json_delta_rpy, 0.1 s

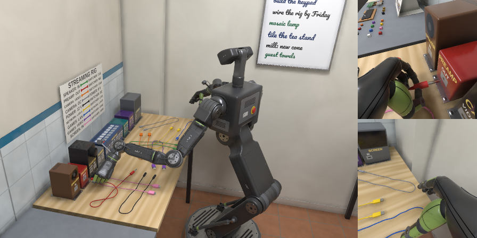R 468 -216 979, 13 46 -88, 95 -31 -2, 96, tips 15 -12 123, 21 106 124, 4 106 125, -13 107 122, -28 104 102. L 379 721 834, 40 25 -88, 54 -84 0, 2, tips 18 -34 106, 19 -57 108, 7 -46 63, -10 -43 56, -22 -42 51. Base. Camera -804 1473 1826, 59 -69 -42, -75 -66 4

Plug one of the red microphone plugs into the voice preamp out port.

{"left": {"position": {"x": 3.0, "y": 1.4, "z": -0.1}, "grip": 0.00}}
